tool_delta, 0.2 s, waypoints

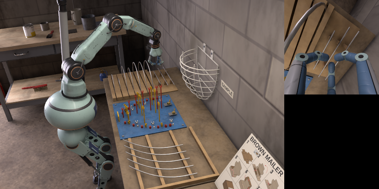R 47 940 1932, 4 99 12, 98 -7 20, 16, tips 0 -16 133, 14 8 133, -14 8 133. Base. Camera 1871, -4 53 85, 100 7 0

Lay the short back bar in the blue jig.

R496492535500500500501t500500500i500500500m501500500 B500500500
